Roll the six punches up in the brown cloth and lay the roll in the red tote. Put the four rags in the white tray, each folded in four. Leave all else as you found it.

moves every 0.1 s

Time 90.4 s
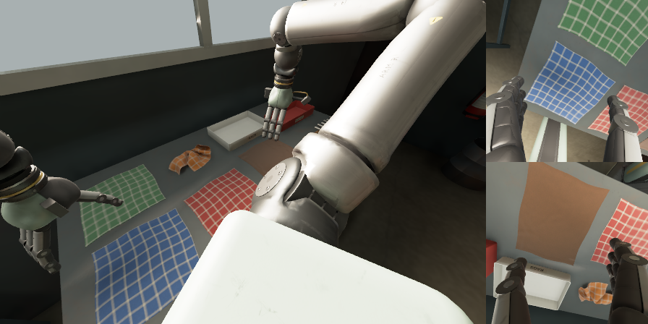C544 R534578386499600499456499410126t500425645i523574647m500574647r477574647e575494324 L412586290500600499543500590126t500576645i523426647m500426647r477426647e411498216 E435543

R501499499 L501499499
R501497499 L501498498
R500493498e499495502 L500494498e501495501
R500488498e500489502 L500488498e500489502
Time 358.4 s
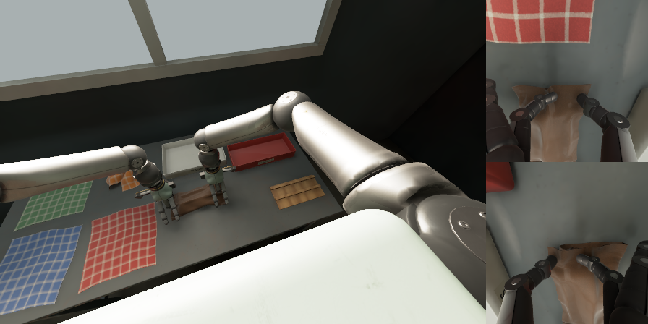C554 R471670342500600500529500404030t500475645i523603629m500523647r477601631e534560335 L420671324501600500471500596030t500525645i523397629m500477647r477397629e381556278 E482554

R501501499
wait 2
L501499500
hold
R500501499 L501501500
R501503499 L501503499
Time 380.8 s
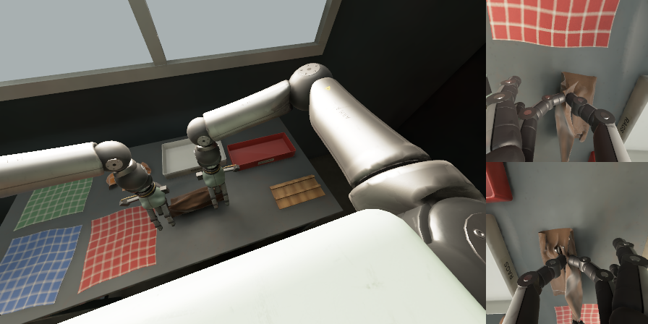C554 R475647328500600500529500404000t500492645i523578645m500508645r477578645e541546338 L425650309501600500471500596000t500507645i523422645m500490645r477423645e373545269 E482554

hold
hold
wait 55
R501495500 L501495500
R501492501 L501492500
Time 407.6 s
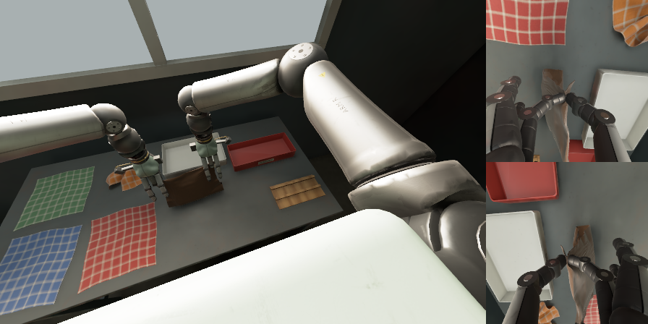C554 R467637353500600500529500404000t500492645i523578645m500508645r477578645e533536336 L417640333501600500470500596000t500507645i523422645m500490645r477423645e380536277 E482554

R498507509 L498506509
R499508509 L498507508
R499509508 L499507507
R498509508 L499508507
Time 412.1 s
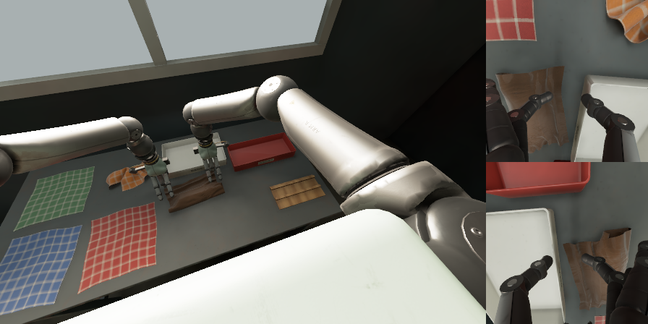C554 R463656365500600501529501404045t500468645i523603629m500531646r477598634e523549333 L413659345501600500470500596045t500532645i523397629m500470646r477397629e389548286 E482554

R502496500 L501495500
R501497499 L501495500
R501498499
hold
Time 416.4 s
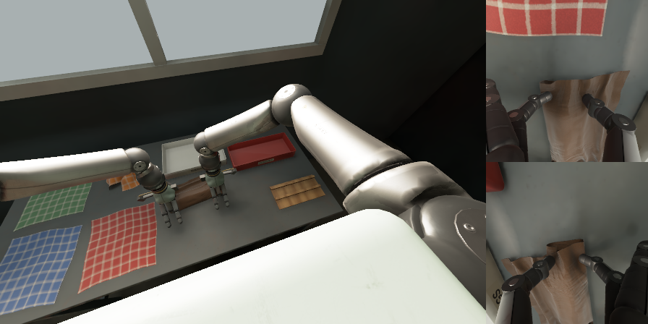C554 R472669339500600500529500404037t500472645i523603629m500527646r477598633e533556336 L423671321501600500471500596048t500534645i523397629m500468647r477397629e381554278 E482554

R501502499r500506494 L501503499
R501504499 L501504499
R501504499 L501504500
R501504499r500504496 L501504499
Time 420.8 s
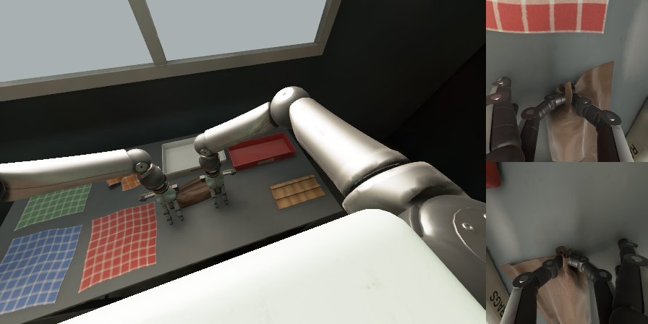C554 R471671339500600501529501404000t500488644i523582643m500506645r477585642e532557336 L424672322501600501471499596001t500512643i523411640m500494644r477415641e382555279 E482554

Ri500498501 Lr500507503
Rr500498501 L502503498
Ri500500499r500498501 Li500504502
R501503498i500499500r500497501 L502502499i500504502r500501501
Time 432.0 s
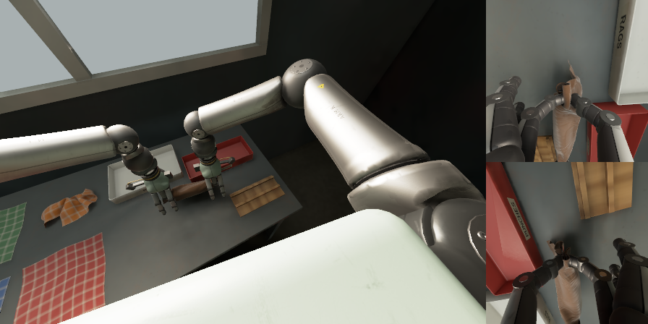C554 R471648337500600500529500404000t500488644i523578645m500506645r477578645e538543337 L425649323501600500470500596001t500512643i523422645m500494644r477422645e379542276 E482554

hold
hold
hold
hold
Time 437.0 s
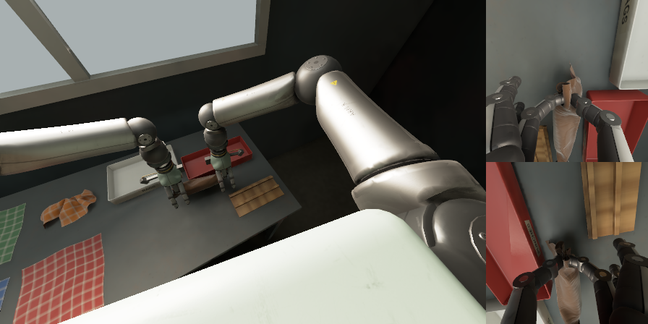C554 R481648346501600498535498406000t500488644i523578645m500506645r477578645e544542338 L436649329501600498466502594001t500512643i523422645m500494644r477422645e387544284 E482554

R520497517500497500500 L522497512500497499500
R521497517500497499500 L522497512499497499500
R520498517499497499500 L521497512499497500500
R520498518499497500500 L521497513500497500500
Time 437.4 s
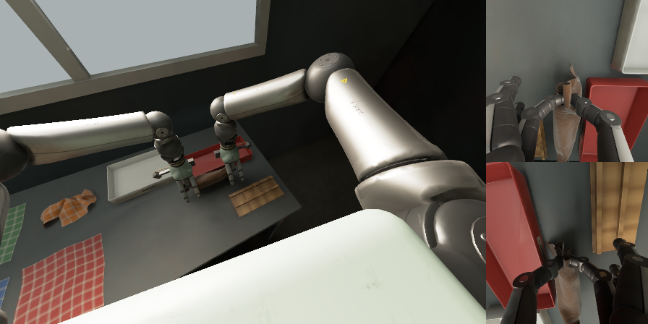C554 R489648354502600497539497408000t500488644i523578645m500506645r477578645e550541339 L445649335501600497461503592001t500512643i523422645m500494644r477422645e395545290 E482554

R520498518500497500500 L522497513500496499500
R521497517500497500500 L522497513499497499500
R520497517499497500500 L522498512499497500500
R519497517499497499500 L521498512500497500500
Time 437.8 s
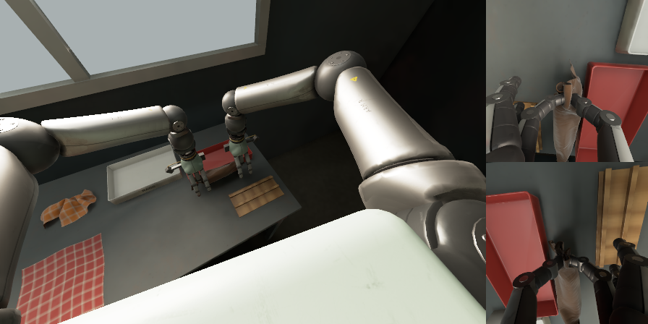C554 R498648362502600496543495410000t500488644i523578645m500506645r477578645e556540339 L454649341502600496457505590001t500512643i523422645m500494644r477422645e404547295 E482554

R517498515499497499500e502497500 L518498510500497500500
R513498511500498500500e502497500 L513497507
R507497505 L507497503
L502497500
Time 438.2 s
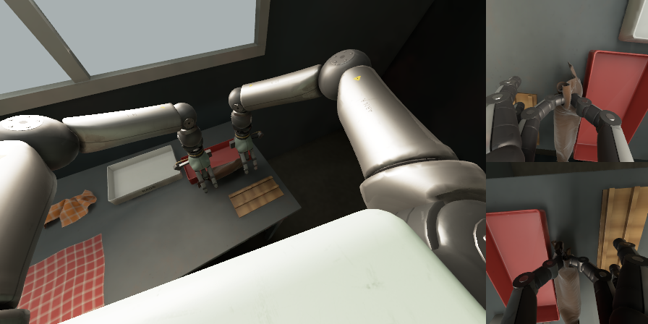C555 R502648366502600495545495411000t500488644i523578645m500506645r477578645e558539338 L459649344502600495455505589001t500512643i523422645m500494644r477422645e411548298 E482554

R500498498
hold
hold
hold
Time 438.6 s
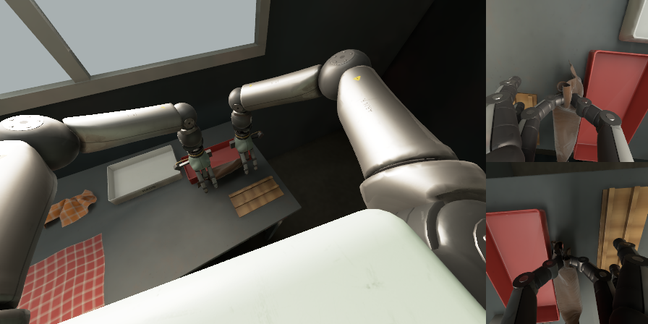C555 R502648366502600495545495411000t500488644i523578645m500506645r477578645e558539338 L459649344502600495455505589001t500512643i523422645m500494644r477422645e411548298 E482554

hold
hold
L499497498
hold
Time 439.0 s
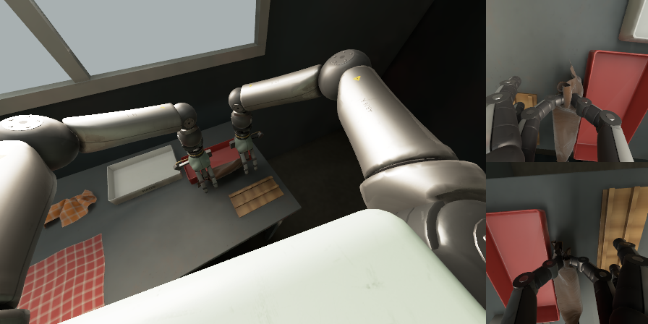C555 R502648366502600495545495411000t500488644i523578645m500506645r477578645e558539338 L459649344502600495455505589001t500512643i523422645m500494644r477422645e411548298 E482554

L499497498
hold
hold
hold
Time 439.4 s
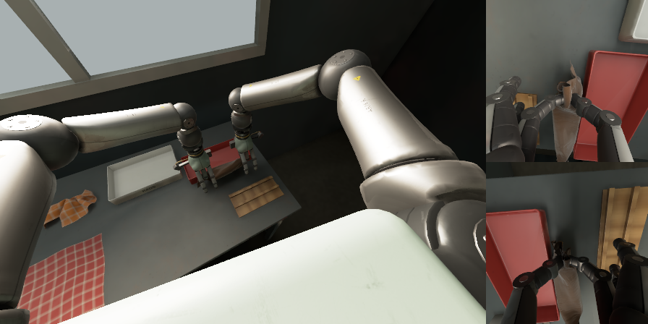C555 R502648366502600495545495411000t500488644i523578645m500506645r477578645e558539338 L459649344502600495455505589001t500512643i523422645m500494644r477422645e411548298 E482554

hold
hold
hold
hold
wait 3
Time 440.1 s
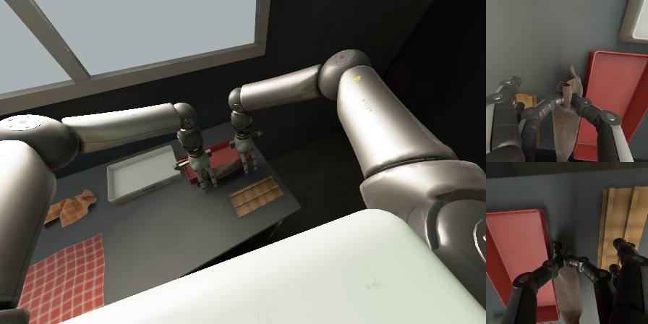C555 R502648366502600495545495411000t500488644i523578645m500506645r477578645e558539338 L459649344502600495455505589001t500512643i523422645m500494644r477422645e411548298 E482554

hold
hold
hold
hold
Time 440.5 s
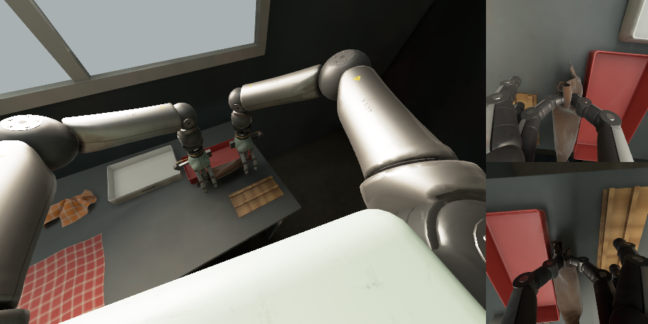C555 R502648366502600495545495411000t500488644i523578645m500506645r477578645e558539338 L459649344502600495455505589001t500512643i523422645m500494644r477422645e411548298 E482554

hold
hold
Re496501500 Le501498501
R500497498
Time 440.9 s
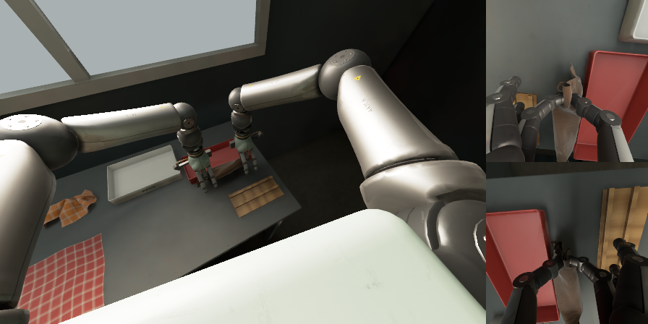C554 R502648366502600495545495411000t500488644i523578645m500506645r477578645e558539338 L459649344502600496455505589001t500512643i523422645m500494644r477422645e411547298 E482554

R500496498500499500500e498503500 L499497498500499500500e500502500
R500496499e499505500 L499496498e499504499
Re499507499 Le499506500
Re499507499 Le499507500
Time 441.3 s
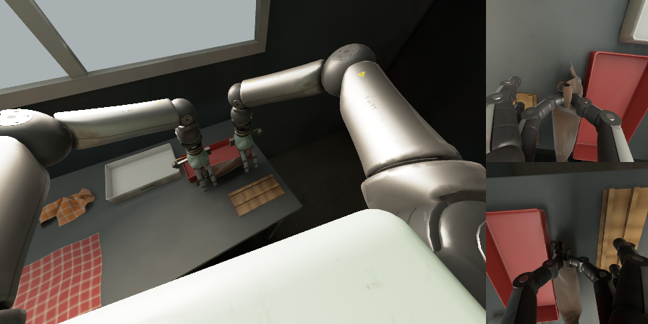C554 R502645366502600495546495411000t500488644i523578645m500506645r477578645e559537338 L459645344502600495454505589001t500512643i523422645m500494644r477422645e410545298 E482554

Re500508499 Le499508499
Re500509499 Le499508499
Re500509499 Le500508499
Re499508498 Le500508499
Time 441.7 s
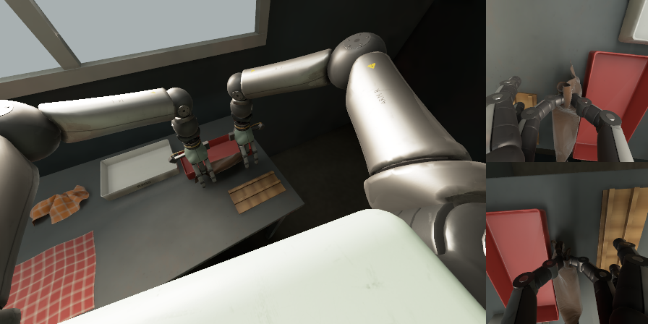C555 R502636366502600495546495411000t500488644i523578645m500506645r477578645e560532338 L459637344502600496454505589001t500512643i523422645m500494644r477422645e409540297 E482554

Re499509498 Le500509499
Re499511498 L500498498e500509499
R499497499e499510498 Le501508499
Re498509498 Le501507499
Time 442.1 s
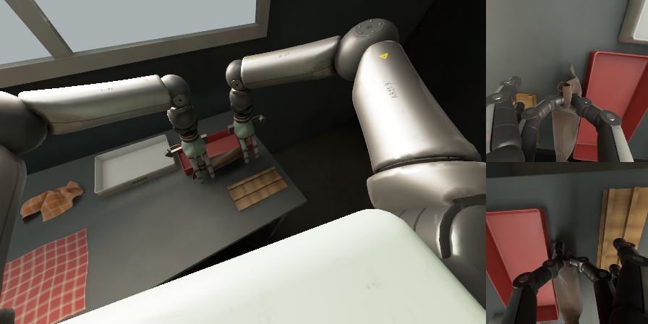C555 R502627366502600495546495411000t500488644i523578645m500506645r477578645e561526337 L459628344502600496454505589001t500512643i523422645m500494644r477422645e408534297 E482554

R500498499 L500498498
R500499498e497505500 Le501504500
Re497505500
hold
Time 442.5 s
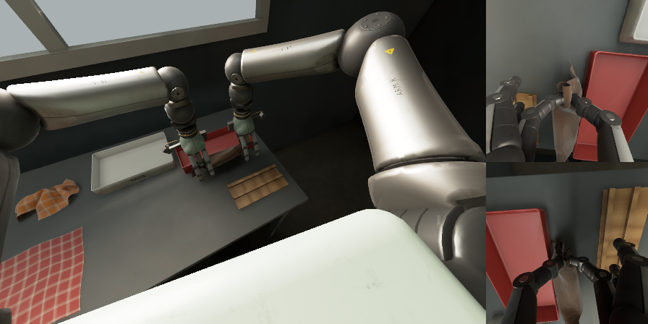C554 R502623366502600495546495411000t500488644i523578645m500506645r477578645e561524336 L459624344502600495454505589001t500512643i523422645m500494644r477422645e408532296 E482554

R500497499
hold
hold
hold
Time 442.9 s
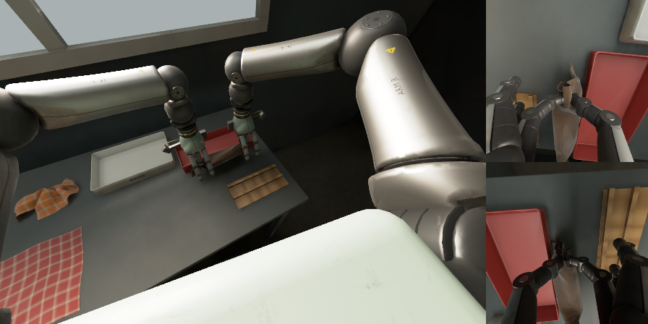C555 R502623366502600495546495411000t500488644i523578645m500506645r477578645e562524336 L459623344502600495454505589001t500512643i523422645m500494644r477422645e408532296 E482554

hold
hold
hold
hold
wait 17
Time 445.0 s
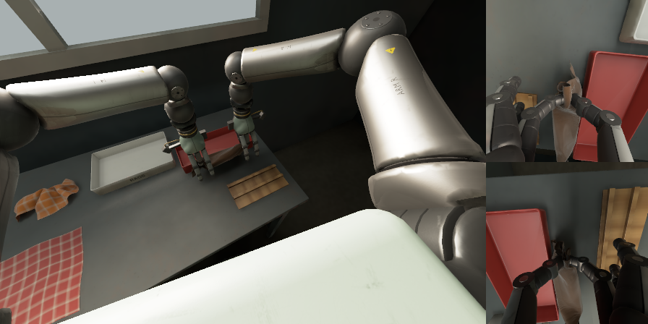C555 R502623366502600495546495411000t500488644i523578645m500506645r477578645e562524336 L459624344502600495454505589001t500512643i523422645m500494644r477422645e408532296 E482554

hold
hold
hold
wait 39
R499497502 L498497502
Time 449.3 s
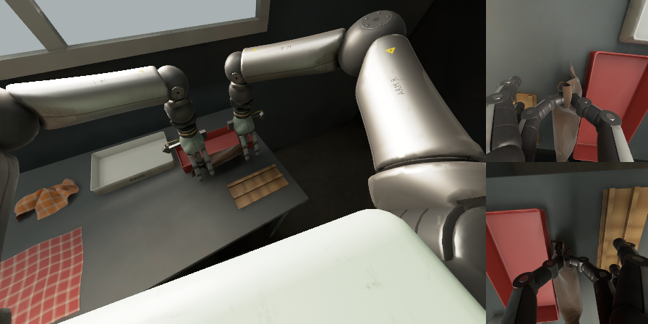C555 R502623366502600495546495411000t500488644i523578645m500506645r477578645e562524336 L459624344502600495454505589001t500512643i523422645m500494644r477422645e408532296 E482554

R497497506 L497496506500501499500e506495502
R496497508 L496496508e507493502
R496497509 L496496509e510492503
R497497508499501499500 L496496508500500500500e510493503
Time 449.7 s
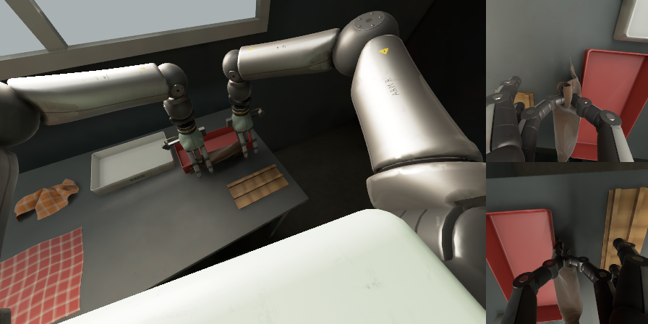C555 R501622370502600495546495411000t500488644i523578645m500506645r477578645e559524336 L458623348503600495455506589001t500512643i523422645m500494644r477422645e411530297 E482554

R497497507 L496496507e510494503
R496497508 L496496508500500499500e510495503
R496498508 L495496508e510496503
R496498509 L496497508e510496503
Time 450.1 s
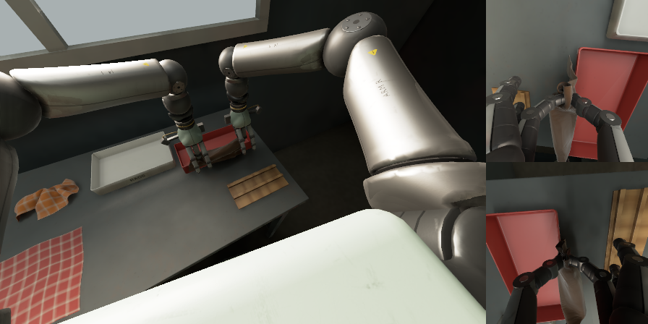C554 R499622374503600494545493411000t500488643i523578645m500506645r477578645e554525337 L456622352503600494455507589001t500512643i523422645m500494644r477422645e414527298 E482554

R496499508500500500500 L496498508500500500500e510497503
R496499508 L495498508499500500500e511497503
R496499508499500499500 L495498508499500499500e511498503
R496499508 L495498508e510500503
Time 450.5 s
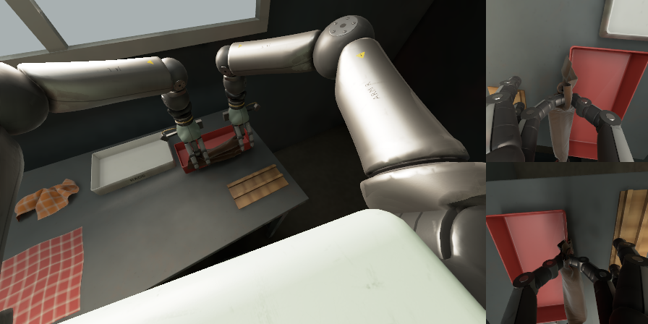C554 R498622378503600493545493411000t500488643i523578645m500506645r477578645e548526337 L455622355504600493455508589001t500512643i523422645m500494644r477422645e418525298 E482554

R495499507 L494498508
R495497507500500500500 L495497507500500500500
R497497507499500499500 L496497506499500499500
R497498506 L495498506
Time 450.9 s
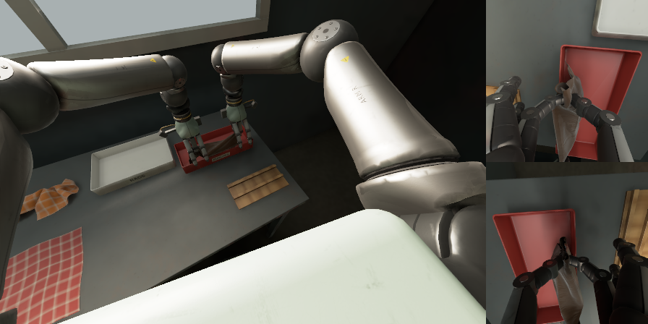C555 R495622382504600491545490411000t500488643i523578645m500506645r477578645e542527336 L452622360505600492455510589001t500512643i523422645m500494644r477422645e421526299 E482554

R496500506 L495501506499500500500
R497503505499500500500 L496504504499500500500
R498506503 L497505503
R498507502500500499500 L497506502500500499500
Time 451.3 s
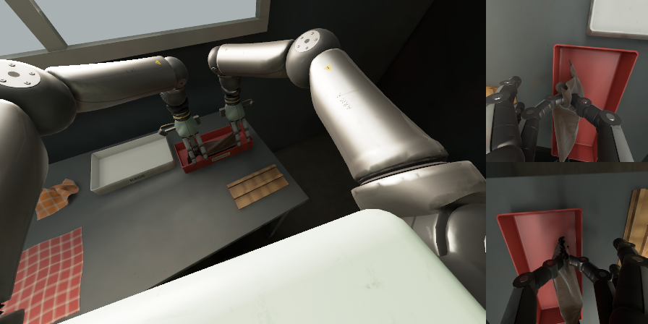C555 R494624385505599490545489412000t500488643i523578645m500506645r477578645e536530335 L451625363505599490455511589001t500512643i523422645m500494644r477422645e425529301 E482554

R499507501500500499500 L498506501
R499506502 L498506501500500500500
R499505503500500500500 L497505503
R498505504 L496505504500500500500
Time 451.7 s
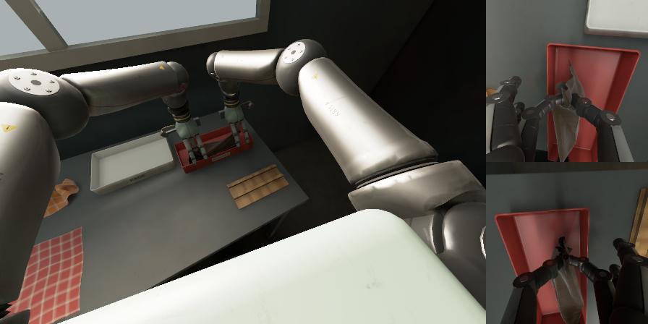C555 R493628387505599489545488412000t500488643i523578645m500506645r477578645e531534335 L450628365506599490455512589001t500512643i523422645m500494644r477422645e427532302 E482554

R497505504 L496504504
R497505504 L496504504
R498505503 L496505504
R499505502 L497506503
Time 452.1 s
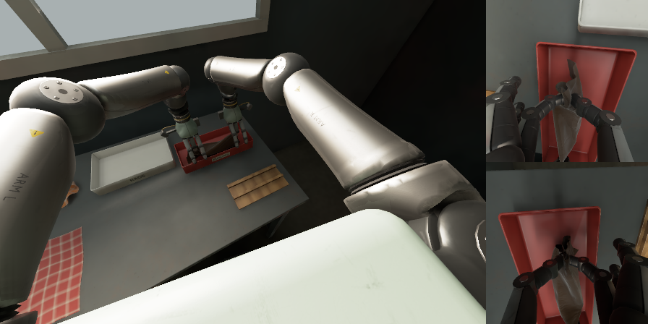C555 R491631390505599489545488412000t500488643i523578645m500506645r477578645e524539333 L449631367506599489455512588001t500512643i523422645m500494644r477422645e431535303 E482554

R500507501 L498506501
R500508499 L499507499
R500508498 L499507499
L499504498
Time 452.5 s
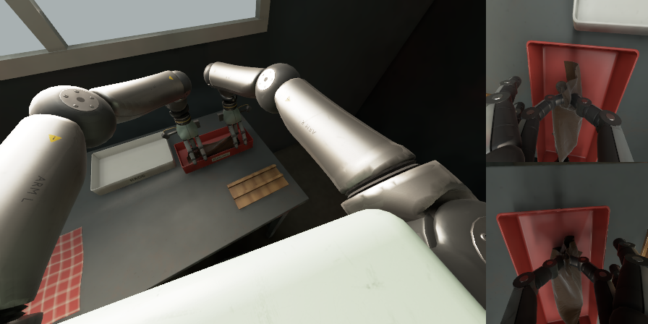C554 R491635391505599489545488412000t500488643i523578645m500506645r477578645e521544332 L448635369506599489455512588001t500512643i523422645m500494644r477422645e433539304 E482554

hold
R502499497
hold
L500499497
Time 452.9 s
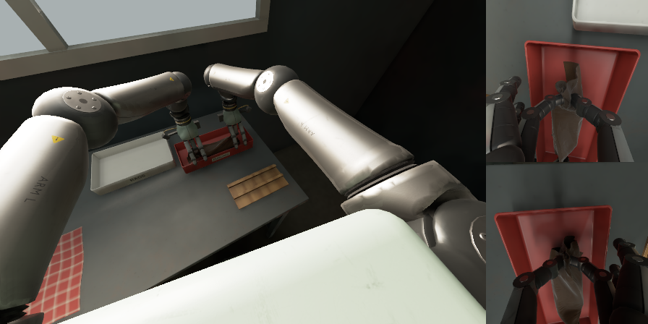C554 R491635391505599489545488412000t500488643i523578645m500506645r477578645e521544332 L448636369506599489455512588001t500512643i523422645m500494644r477422645e433539304 E482554

hold
hold
Lm500540468
hold
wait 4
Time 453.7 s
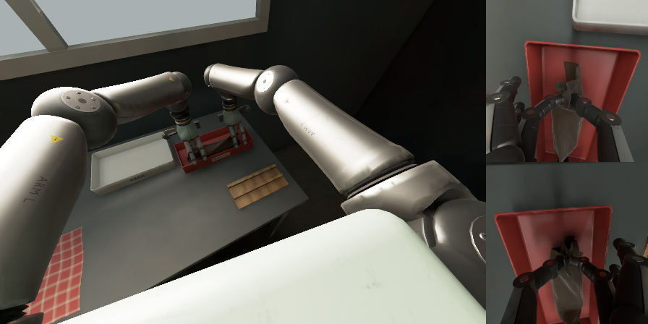C554 R491635391505599489545488412000t500488643i523578645m500506645r477578645e521544332 L448636369506599489455512588001t500512644i523422645m500494644r477422645e433539304 E482554

hold
hold
hold
hold
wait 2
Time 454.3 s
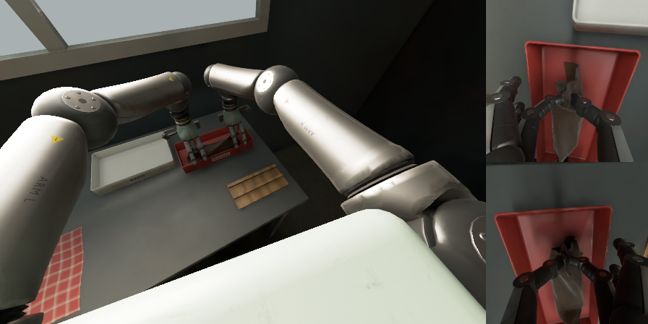C554 R491635391505599489545488412000t500488643i523578645m500506645r477578645e521544332 L448636369506599489455512588001t500512644i523422645m500494644r477422645e433539304 E482554

hold
hold
hold
hold
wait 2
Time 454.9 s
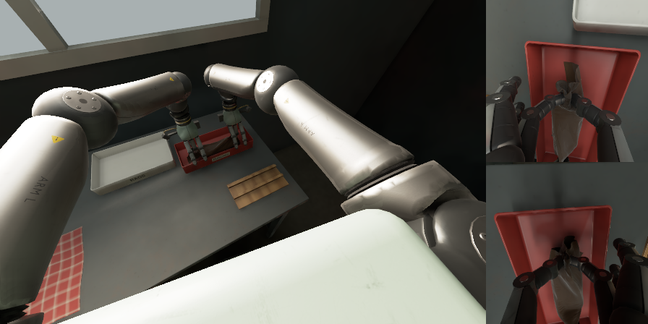C554 R491635391505599489545488412000t500488643i523578645m500506645r477578645e521544332 L448636369506599489455512588001t500512644i523422645m500494644r477422645e433539304 E482554

hold
hold
hold
hold
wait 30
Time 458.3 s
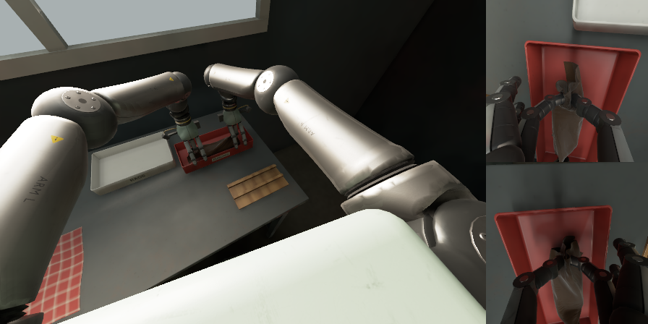C554 R491635391505599489545488412000t500489643i523578645m500506645r477578645e521544332 L448636369506599489455512589001t500512644i523422645m500494644r477422645e433539304 E482554

hold
hold
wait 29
L500500497
R502500496 L500501497
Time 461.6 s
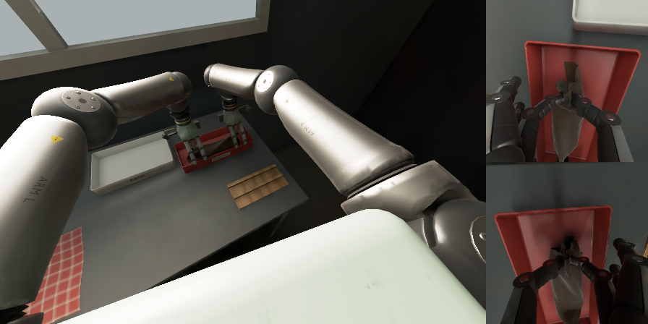C554 R491635391505599489545488412000t500489643i523578645m500506645r477578645e521544332 L448636369506599489455512589001t500512644i523422645m500494644r477422645e433539304 E482554

R502501495 L500502497
L501502497
R502500496 L501502497
R502500496 L501502497
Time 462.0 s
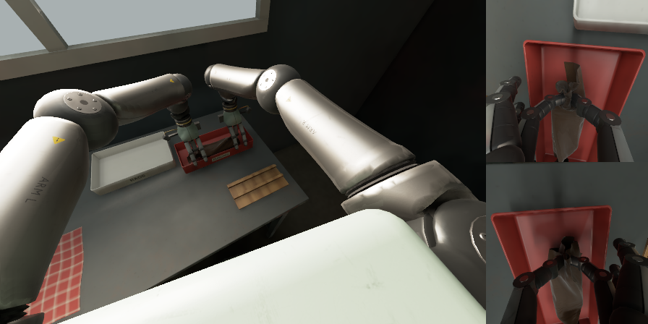C554 R491636391505599489545488412000t500489643i523578645m500506645r477578645e522544332 L448637368506599489455512589001t500512644i523422645m500494644r477422645e433540304 E482554

L500501497
hold
R501499497
hold
hold
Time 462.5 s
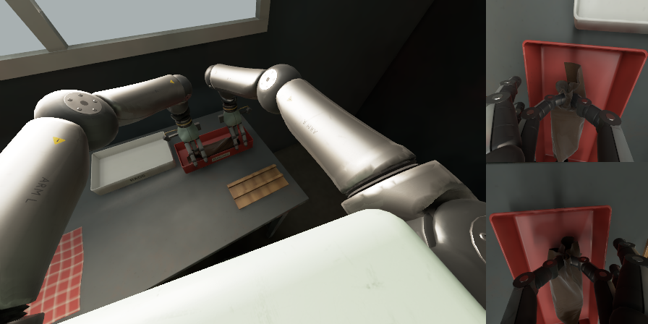C554 R491636391505599489545488412000t500489643i523578645m500506645r477578645e522544333 L448637368506599489455512589001t500512644i523422645m500494644r477422645e433540304 E482554

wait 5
L500498498
hold
hold
hold
R501500497 L500500497m500540469
Rt500523487i500504499m500465474r500504498 Lt500477486i500496498m500533476r500496498
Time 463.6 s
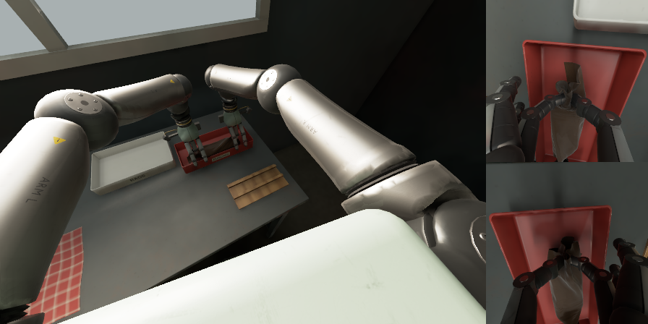C554 R491636391505599489545488412000t500489643i523578645m500506645r477578645e522544332 L448637368506599489455512589001t500512644i523422645m500494644r477422645e433540304 E482554

R502499497t500505497i500512494m500489492r500513493 L501500497t500494496i500487493m500510493r500487493
Rt500487501i500520488m500515500r500522486 Lt500513501i500477486m500485502r500482489
Rt500481502i500518488m500522501r500520487 Lt500517501i500480487m500478502
Rt500479502i500513491m500525502r500514490 Lt500519502m500475503r500487491
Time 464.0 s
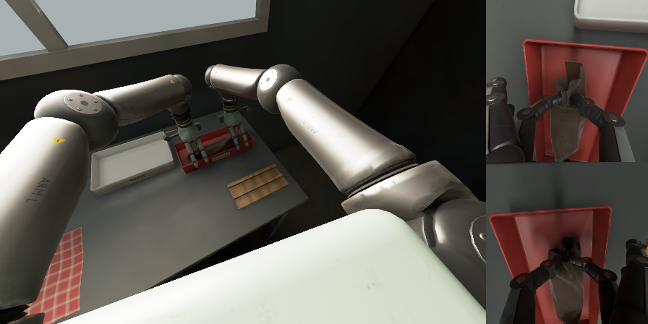C554 R491636391505599489545488412016t500482644i523595635m500515645r477596634e522544333 L448638368506599489455512589017t500519644i523403634m500485645r477407637e433540304 E482554

Rt500487501i500507494m500515501 Lt500512501i500495495m500485501r500490492
Rt500495500m500505500 Lt500505501i500497497m500495501
Ri500503498m500499500 Lt500501500
Ri500504496 Lr500499499
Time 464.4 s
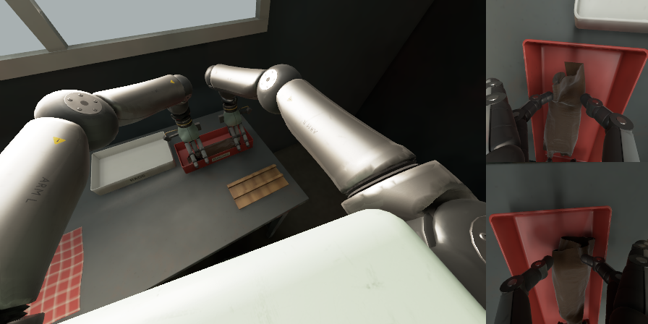C554 R491636391505599489545488412042t500470645i523600632m500529646r477603629e522544333 L448638368506599489455512588042t500530645i523401632m500471647r477398629e433540304 E482554

Ri500503497 Lt500499500m500501500
R501498497 L500498498i500496496
hold
L500498497
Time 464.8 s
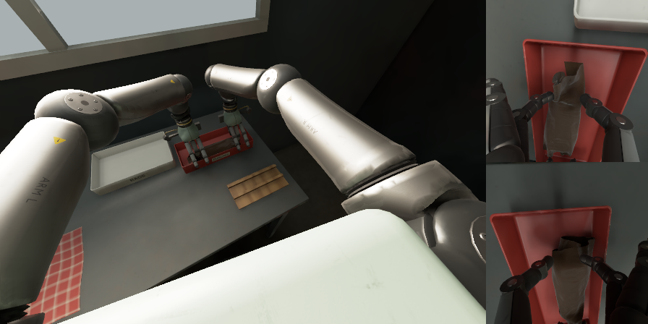C554 R491636391505599489545488412040t500470645i523603629m500528646r477603629e522544333 L448637368506599489455512588041t500530645i523400632m500471647r477398629e433540304 E482554

R502498497 L500498497
hold
L499498498
R501499496
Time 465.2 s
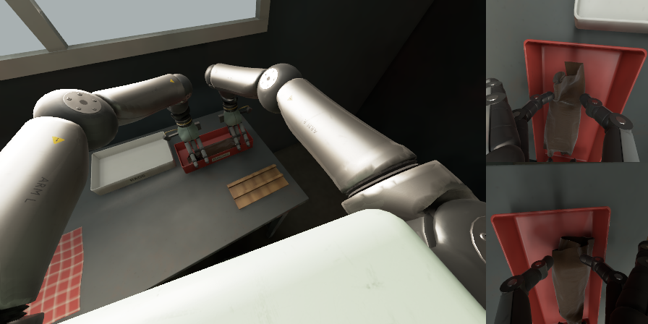C554 R491636391505599489545488412040t500470645i523603629m500528646r477603629e523543333 L448637368506599489455512589041t500530645i523400632m500471647r477398629e433540304 E482554

hold
hold
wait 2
L500499497
R501498495 L500500496
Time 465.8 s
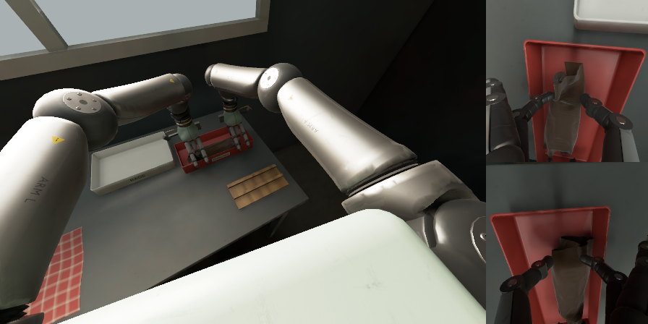C554 R491636390505599489545488412040t500470645i523603629m500528646r477603629e523543333 L448637368506599489455512589041t500529645i523400632m500471647r477398629e433540304 E482554

hold
hold
hold
R502491497 L499490497
